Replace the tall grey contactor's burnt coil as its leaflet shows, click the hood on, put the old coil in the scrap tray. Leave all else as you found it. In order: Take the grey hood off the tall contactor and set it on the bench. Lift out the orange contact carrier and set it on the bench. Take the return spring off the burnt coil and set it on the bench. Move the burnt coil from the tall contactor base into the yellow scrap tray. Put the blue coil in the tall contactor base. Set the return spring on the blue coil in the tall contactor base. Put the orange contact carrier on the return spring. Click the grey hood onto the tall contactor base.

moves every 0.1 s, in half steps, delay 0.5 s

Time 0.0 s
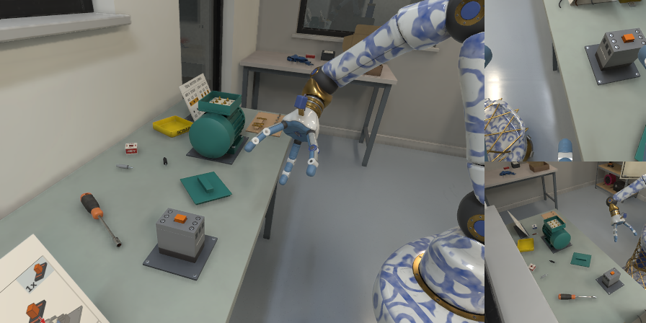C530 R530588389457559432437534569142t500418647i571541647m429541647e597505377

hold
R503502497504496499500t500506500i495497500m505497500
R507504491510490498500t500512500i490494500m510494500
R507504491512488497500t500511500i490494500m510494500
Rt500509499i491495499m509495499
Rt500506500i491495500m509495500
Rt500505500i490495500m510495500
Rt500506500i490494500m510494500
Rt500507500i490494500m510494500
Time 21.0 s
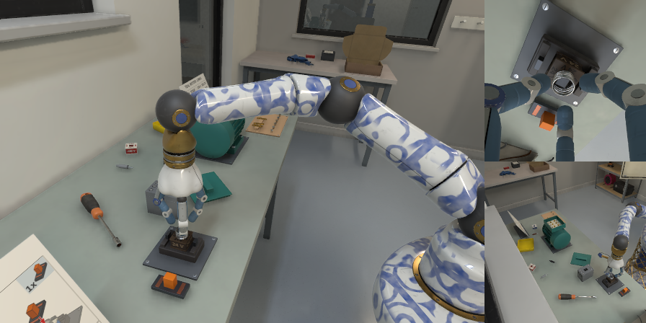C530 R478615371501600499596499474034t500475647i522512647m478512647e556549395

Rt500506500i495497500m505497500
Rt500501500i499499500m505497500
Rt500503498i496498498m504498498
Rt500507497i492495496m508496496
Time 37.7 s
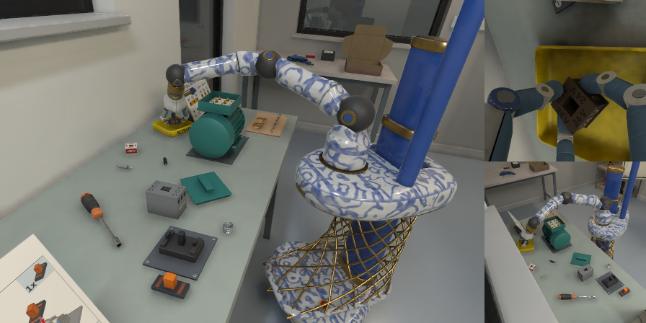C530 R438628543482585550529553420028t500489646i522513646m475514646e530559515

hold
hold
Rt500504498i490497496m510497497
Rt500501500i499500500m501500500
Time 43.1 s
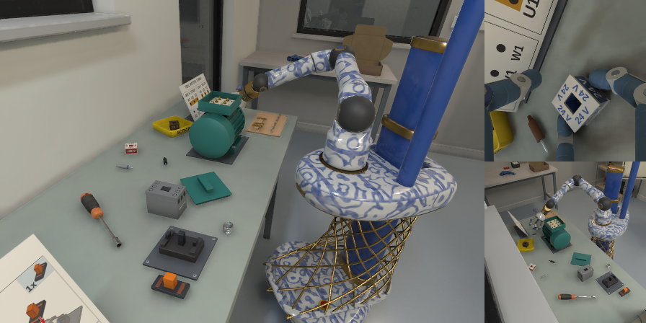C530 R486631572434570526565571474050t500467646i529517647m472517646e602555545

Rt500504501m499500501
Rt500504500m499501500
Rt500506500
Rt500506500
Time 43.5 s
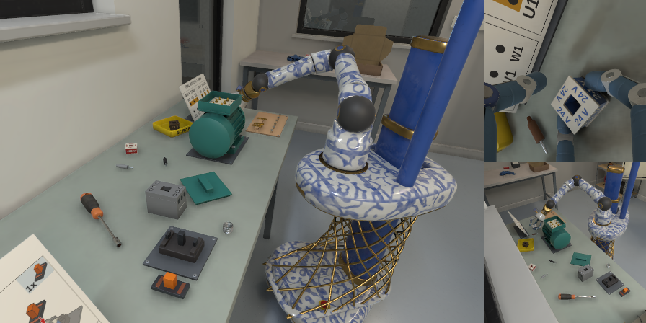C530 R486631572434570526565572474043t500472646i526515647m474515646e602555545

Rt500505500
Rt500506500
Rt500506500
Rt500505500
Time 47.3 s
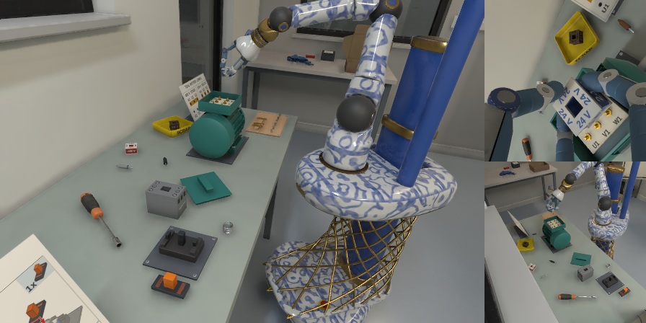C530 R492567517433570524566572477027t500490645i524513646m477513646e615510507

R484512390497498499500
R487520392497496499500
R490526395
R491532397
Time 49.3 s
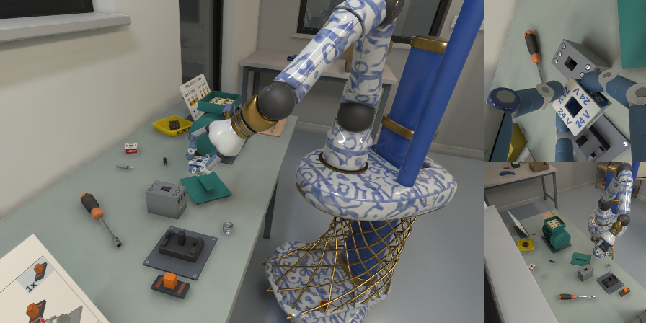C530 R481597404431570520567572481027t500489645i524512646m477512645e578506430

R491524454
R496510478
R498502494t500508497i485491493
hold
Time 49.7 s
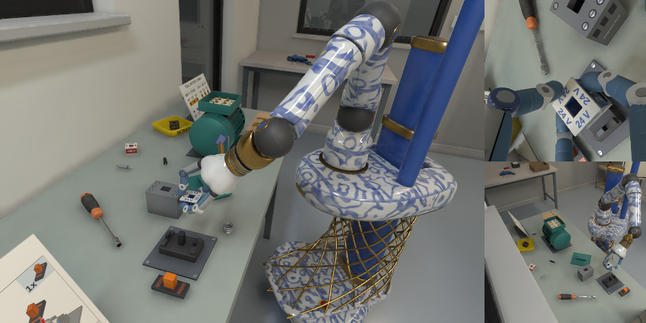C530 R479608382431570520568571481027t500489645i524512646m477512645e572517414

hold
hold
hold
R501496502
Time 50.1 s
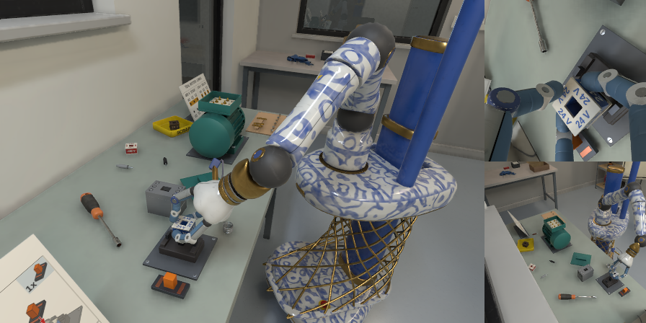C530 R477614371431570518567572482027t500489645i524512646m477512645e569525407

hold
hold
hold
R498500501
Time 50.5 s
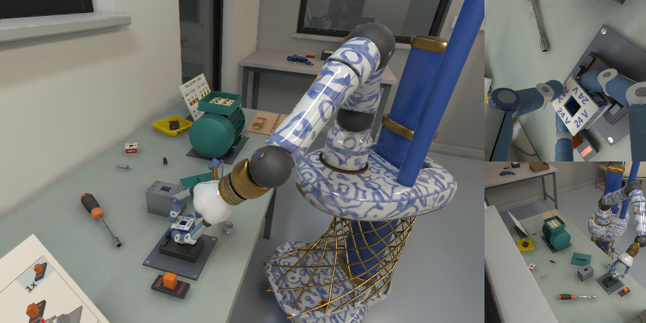C530 R477614371431570518567572482027t500489646i524512645m477512645e569525407

R495504504501500504500
R496506506502502506500
R497506508502502506500
R497506508500502504500
R497506508500502504500
R496508506501500504500
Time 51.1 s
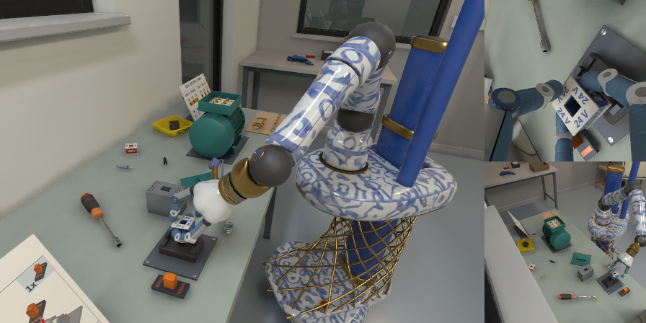C530 R477614371431570518567572482027t500489646i524512645m477512645e569525408

R499510503501500504500e508510488
R501510502e508510488
R500508500
R498510501
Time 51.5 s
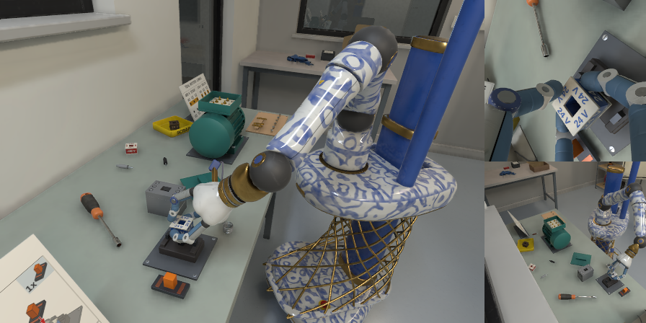C530 R475615373428567520564575482027t500489646i524512645m477512645e570526406

R500510500
R500510500
R500510500
R500510500
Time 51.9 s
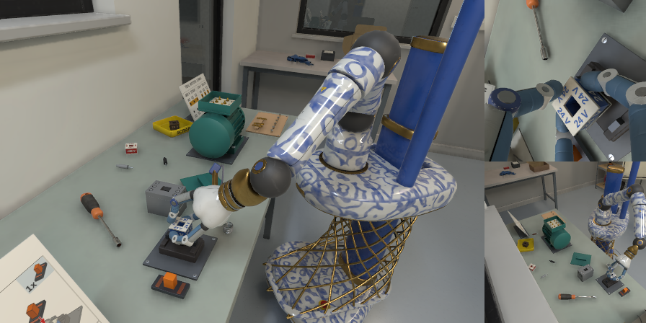C530 R475617374426565520562576482027t500489646i524512645m477512645e571528404

R500510500i486491494
R501510502
R501510502
R500510500
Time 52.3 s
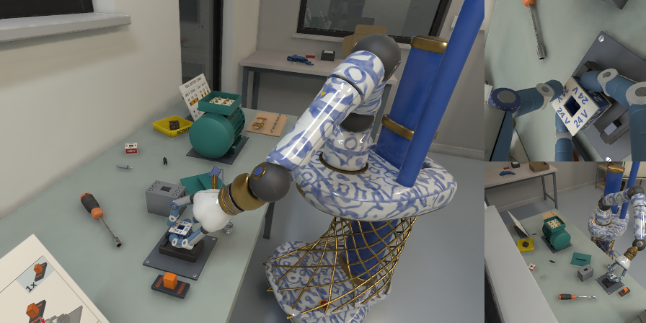C530 R475619374426565520562576482027t500489646i524512645m477511645e571530403

R500510500
R500512500
R500512500
R500508500
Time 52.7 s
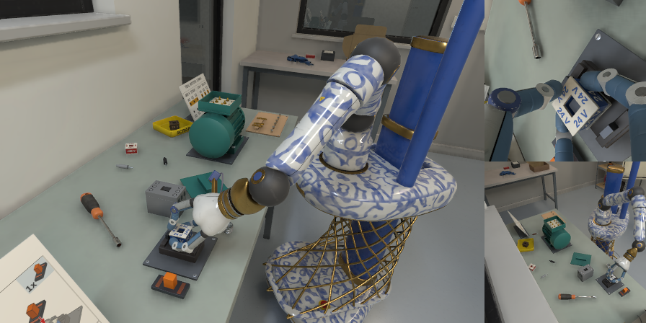C530 R475622374426565520562576482027t500488646i524511645m477511645e571531401

hold
hold
Rt500505497i493496497m507496497
Rt500501500i499500500m500500501
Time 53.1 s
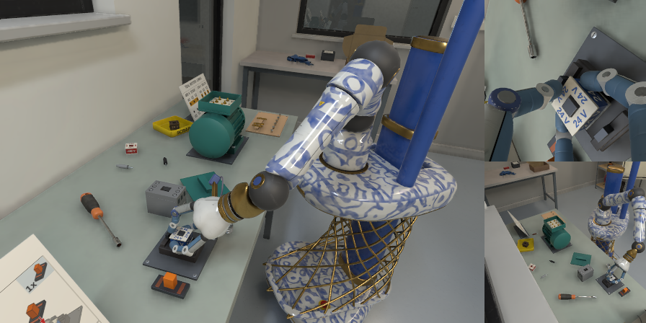C530 R475624374426565520562576482027t500488646i524511645m477511645e570533400

Rt500499500i501501500m499501500
R498500501t500499500i501501500m499501500
Rt500498500i502501500m499501500
Rt500497500i502501500m498501500
Rt500486499i507506500m492506500
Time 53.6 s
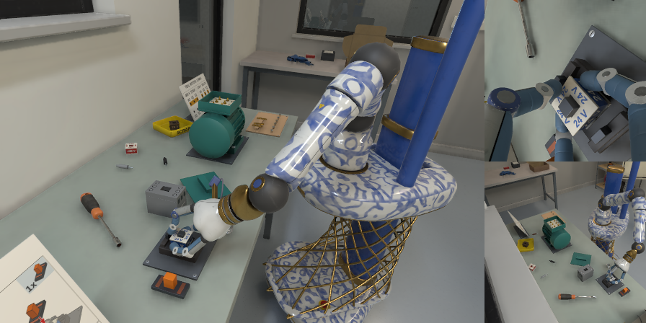C530 R475625374426565520562576482028t500488646i525511645m477511645e571533400

R500496500t500481500i509508501m489508501
R501482502i506506501m492506501
R501466502499500498500t500501501i497500501m503499501
R506452504498500494500t500505500i489495500m510495500
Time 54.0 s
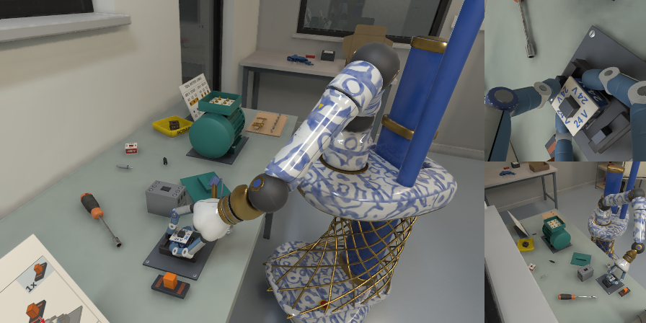C530 R475625374426565520562576482032t500486647i527512646m475512646e570533400

R512448510498500488500m511495500
R528464524495500474500t500503499i497499499m502499499
R546482538490500461500t500508498i494497498m506497498
R557492543487500456500t500501500i497498500m503498500
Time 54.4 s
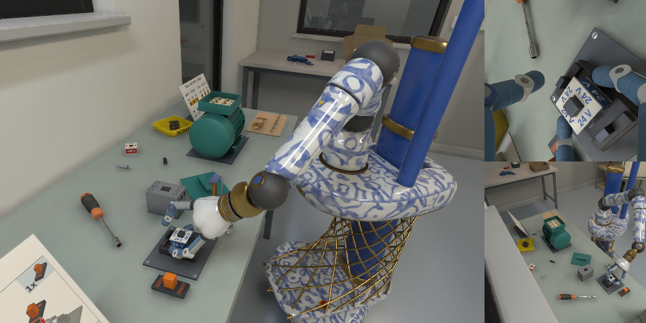C530 R475623374427565520562576482058t500468647i534519647m466519646e570532401

R559500544487500454500t500503499i494497499m506496499
R559510542487500454500t500497501i501500501m499500501
R557516543489500453500i500500501m500500501
R552530540488500451500
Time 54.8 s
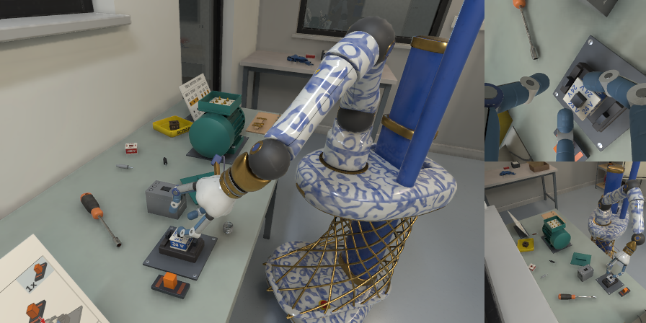C530 R480615377437575518572566480040t500474646i525514646m475515646e569523410

R542542533487500454500
R527546522489500459500
R515542511492500467500
R504526505495500481500
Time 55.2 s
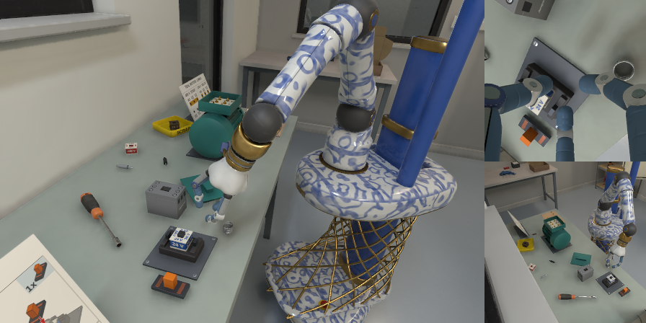C530 R494616386465593509590537475032t500477646i521512646m478512646e564512427

R501510502
hold
hold
hold
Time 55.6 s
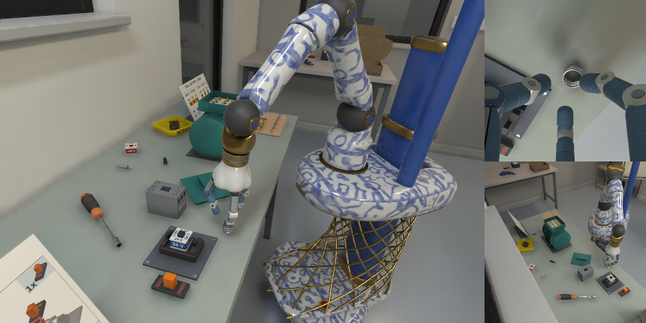C530 R503624392495600501596505473034t500475647i522513647m478513647e556513435

hold
hold
R500502500
hold
hold
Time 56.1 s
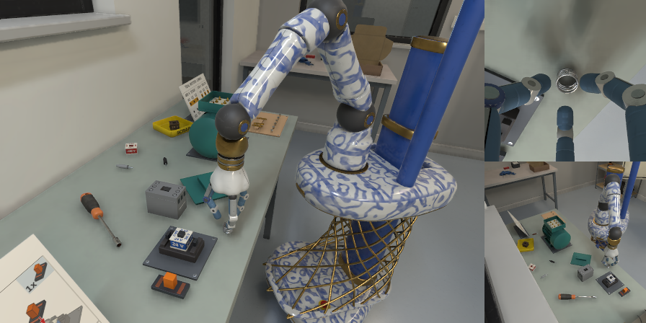C530 R503627392500600500596500473034t500475647i522512647m478513647e551515436

hold
R503512501
R504526500
R504530499
R502526499t500503500i497498500m503498500
R500514500t500505500i495497500m505497500
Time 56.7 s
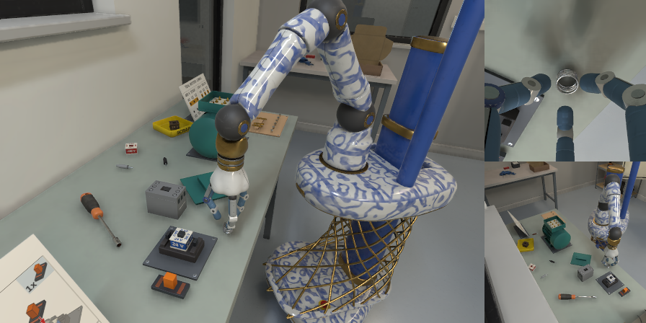C530 R503627392500600500596500473034t500475647i522512647m478513647e551515436

R500506500t500505500
Rt500505500i495497500m505497500
Rt500503500i495497500m502499500
Rt500503499i496498498m504498498
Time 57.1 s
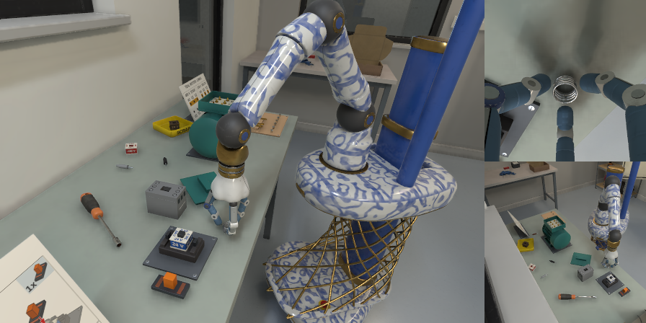C530 R504633392500600500596500473033t500476647i521512647m479512647e549517434

Rt500506497i492495495m509495495
Rt500507496i490495494m511494494
Rm510494495
hold
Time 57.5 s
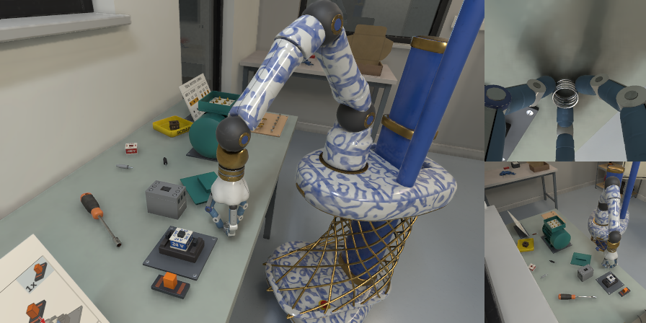C530 R504633392500600500596500473024t500480647i517510647m482510647e549517434

Rt500507497
R500496500
R500480500i490495495
R497460497
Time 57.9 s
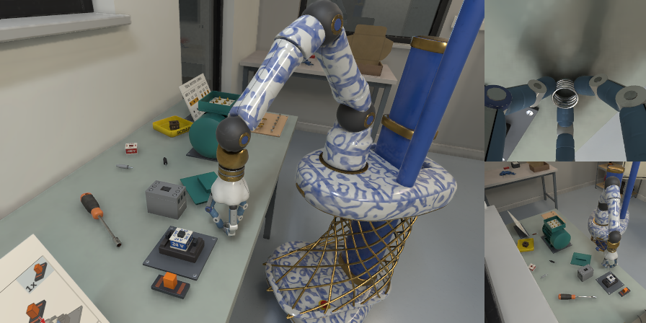C530 R504634392500600500596500473022t500481646i516509646m484510646e549517434

R480438486t500508497m510494495e515488501
R462428472e506498493
R441440458
R428460450
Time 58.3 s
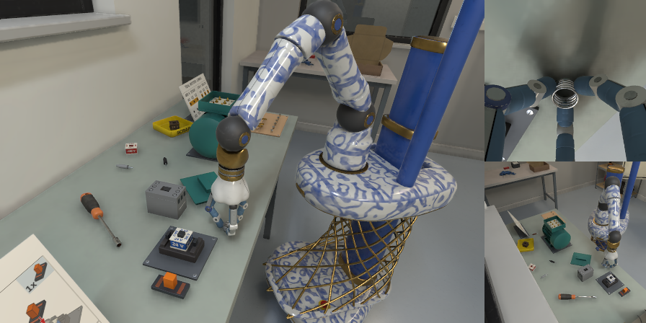C530 R504633392500600500596500473022t500481646i516509646m483509646e549517434

R421478444
R422490446
R439502457
R460508472
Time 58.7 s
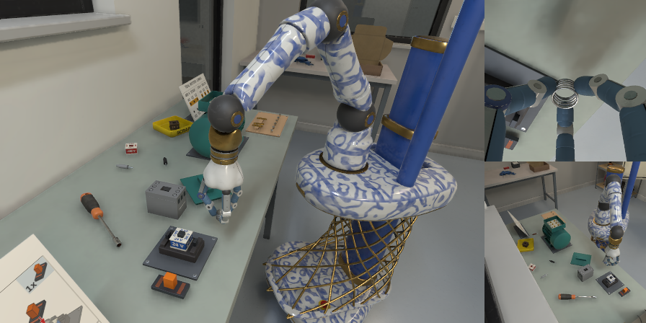C530 R498619387500600500596500473022t500481646i516509646m483509646e552515434

R480506486
hold
R500500500499500503500
hold
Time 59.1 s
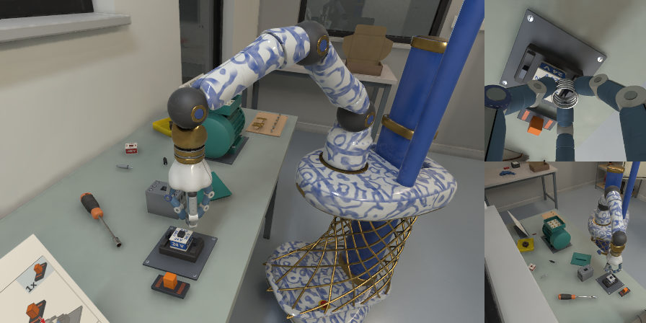C530 R481615376501600500596499473022t500481646i516509646m483509646e542528427

hold
hold
R501502497
R503506497501500502500
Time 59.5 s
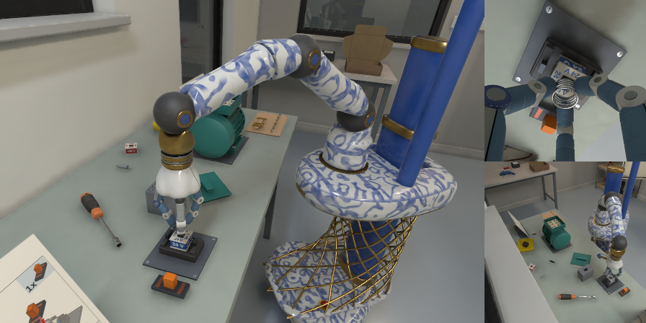C530 R477617373500600500596500473022t500481646i516509646m483509646e538535424

R502508495
R500506496
R499508498
R500508500
R501508502
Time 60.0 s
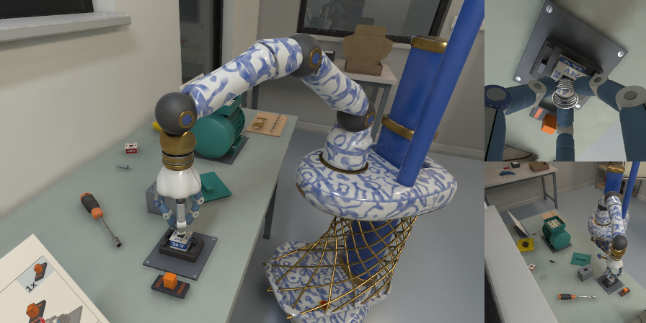C530 R478617373500600500596500473022t500481646i516509646m483509646e538534424

R501508502
R500508500
R500508500
R500506500
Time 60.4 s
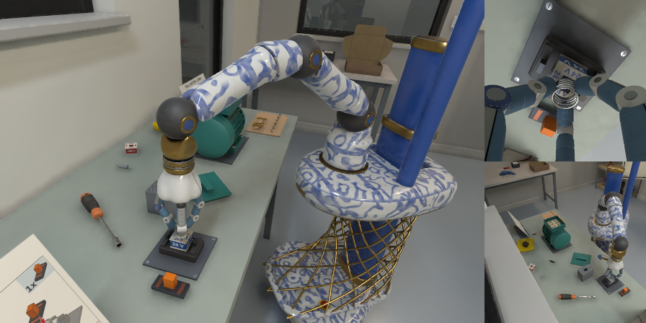C530 R478619372499600500596501473022t500481646i516509646m483509646e538535424

hold
hold
hold
Rt500504498i495497498m505496498
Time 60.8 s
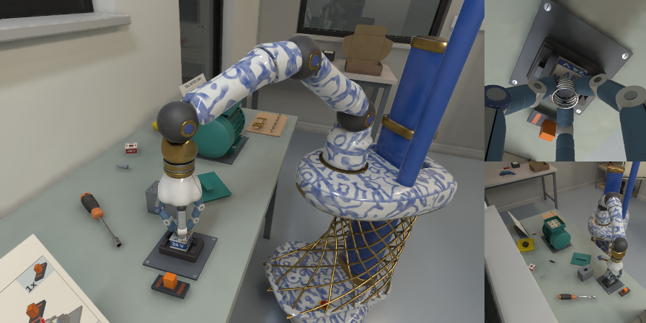C530 R478621372499600500596501473022t500481646i516509646m483509646e538535423

Rt500501500i499500500m501500500
Rt500499500i501500500m499501500
Rt500498500i501501500m499501500
Rt500498500i502501500m498501500
Rt500497500i502501500m498501500
Ri502501500m498501500
Ri502501500m498501500
Rt500499500i502501500
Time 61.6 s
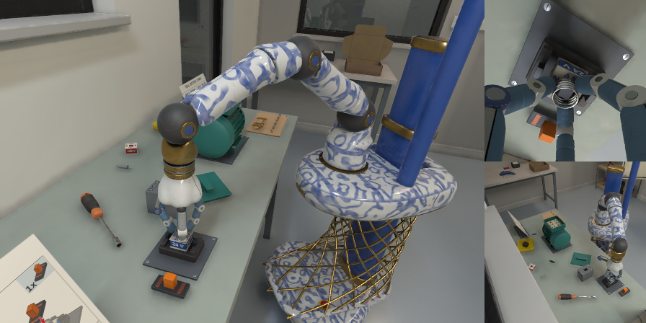C530 R478621372499600500596501473025t500480646i518510647m482511647e538535423

Rt500499500i501501500
R500490500t500497500i502502500m497501500
R500476500i502502500
R502464495502500506500m498501500
R506462483506500515500
R511470468508500527500
R515486454512500536500
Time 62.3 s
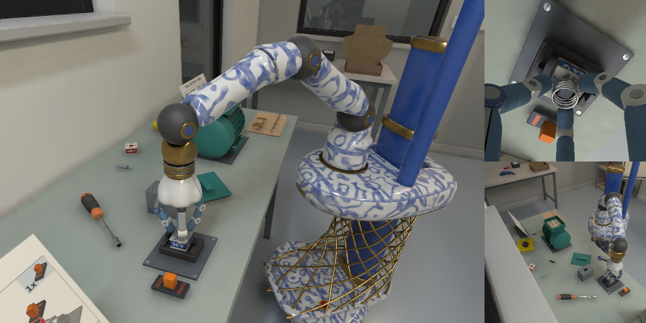C530 R478621372499600500596501473032t500476647i521512647m479512647e538535423

R518496446513500540500
R519502442512502543500
R519504444513502544500
R519508444513500544500
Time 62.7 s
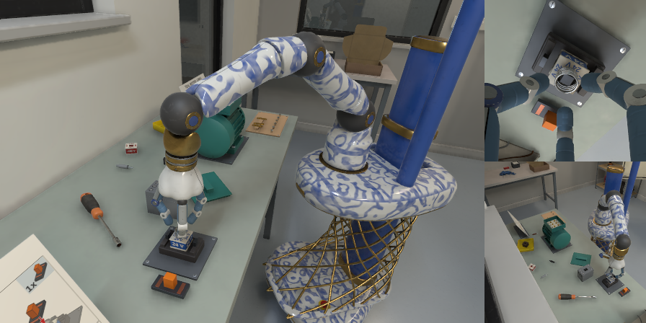C530 R478615371494600502596506473037t500474647i523513647m477513647e541532422

R517516444512500543500
R516524447512500543500
R515532456511500541500
R510536470510500537500
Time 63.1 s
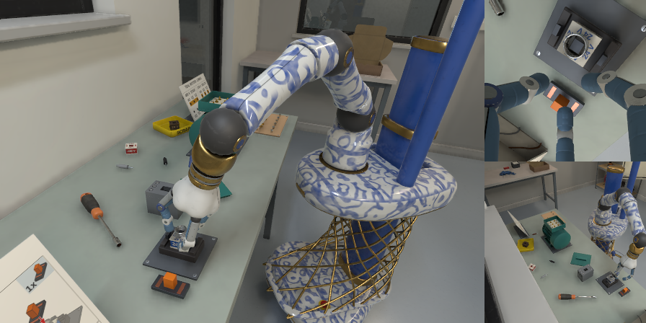C530 R481613360466593510590536475037t500474647i523513647m477513647e553530413

R505530485507500525500
R502514495504500511500
hold
hold
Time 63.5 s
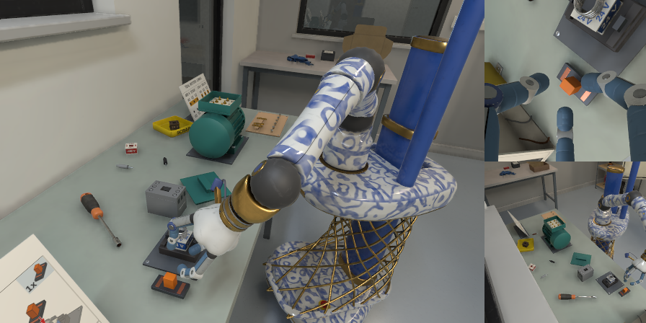C530 R484616347435574519571567480037t500474647i523513647m477513647e568540396

R500500500
R494504502498500501500t500502500i498499500m502499500
R483512506t500504499i495497498m505497498
R476520509t500502500i498499500m502499500
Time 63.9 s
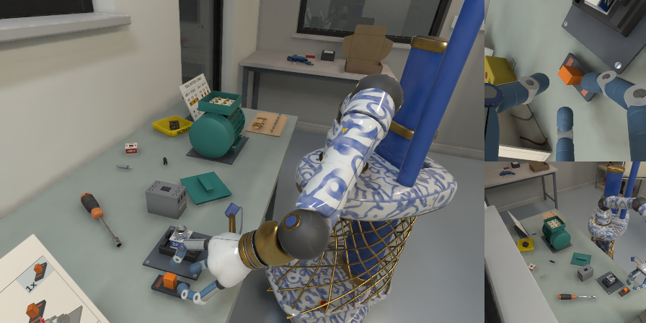C530 R484621345425563522560578483037t500474647i523513647m477513647e572546392

R474528510t500502499i498498499m503499499
R475528507t500506498i493496497m507496497
R479522508t500501500i499499500m501500500
R487514505t500503500i496498499m504498499
R494506502t500498502i502501502m498501502
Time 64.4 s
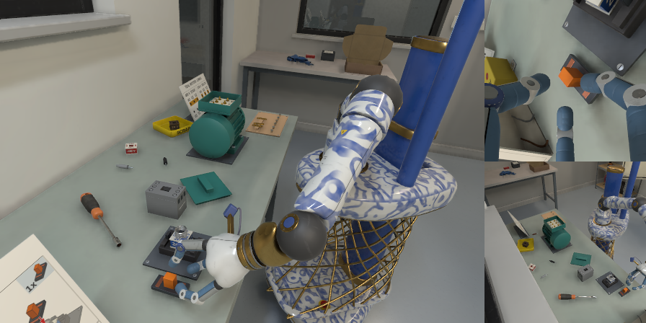C530 R483622345425562522560578483033t500475646i521513646m479512646e572547391

Rt500503501i499499501m501499501
R500500500t500503501i498499502m501499502
Rt500505500m503498501
Rt500505500i496498500m504498500
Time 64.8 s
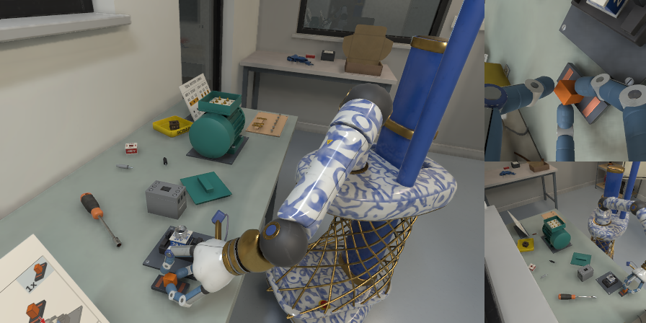C530 R477628347425562522560578483023t500480645i516509644m484509644e568551391

Rt500505500i495497500m505497500
Rt500501499i498499499m502499499
Rt500505497i492496496m507496496
Rt500510494i487493492m513493492
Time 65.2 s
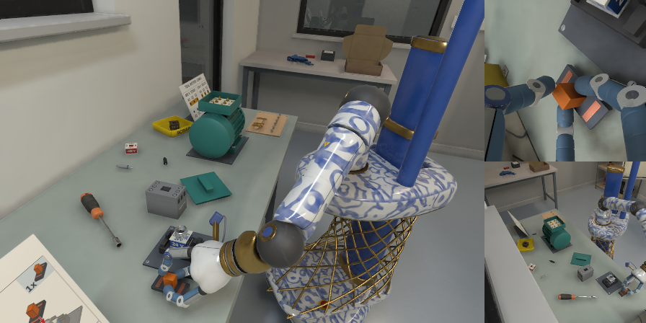C530 R477628347425562522560578483022t500481647i517509646m483510646e568552391

Rt500513494i485491491m516491491
R500490500m515492492
R501474502t500511495
R501452508t500510495
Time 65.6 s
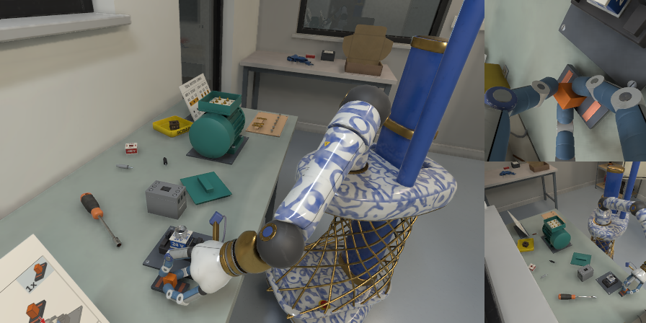C530 R477628347425562522560578483017t500483647i514508647m485508647e568552391

R501430519e515450518
R503424537
R507434559501498502500
R507452576
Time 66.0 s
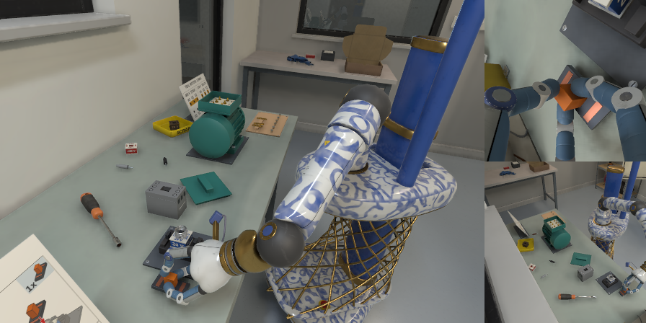C530 R477627347425562522560578483014t500486646i513508646m487508646e568551391

R507472585500500500500
R507490574
R505502552
R502506527
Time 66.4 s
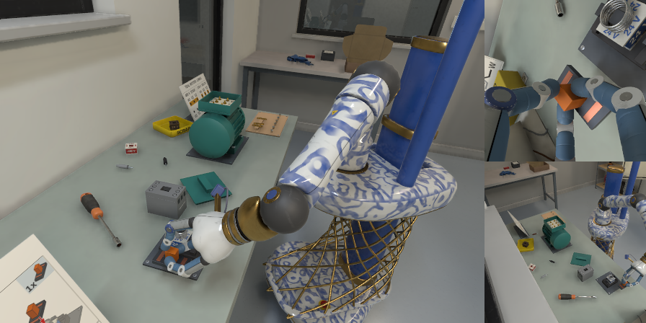C530 R477613353425562521560578483014t500486646i513508646m487508646e571541395

R500504511
R501500504
hold
hold
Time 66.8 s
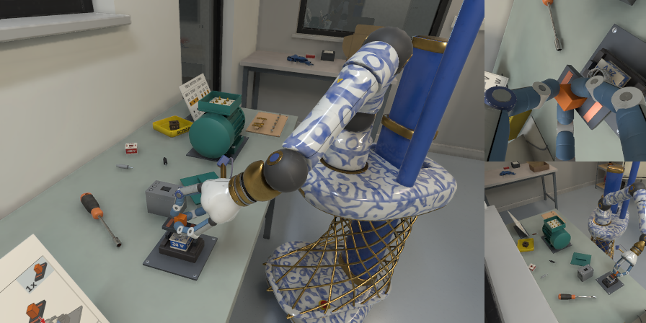C530 R479608371424562520560578483014t500486646i513508646m487508646e577525404

R498502501
R495504504499500498500
R493504505499500496500
R495506504499502496500
R497508503499502496500
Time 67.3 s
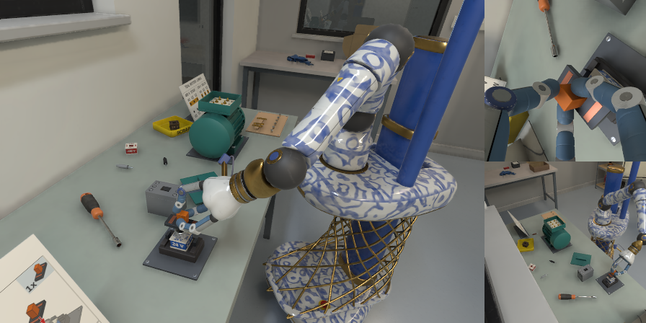C530 R479609372424562521560578483014t500486646i513508646m487508646e577525404

R499508503
R500508500i485492491
R500510500
R500508500
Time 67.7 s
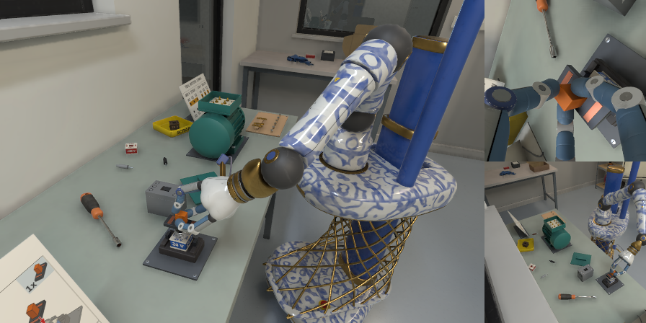C530 R478610373425563521561577482014t500486646i513508646m487508646e576525405

hold
hold
Rt500505498i492496496m508496496
R500500500t500501500i499500500m501500500
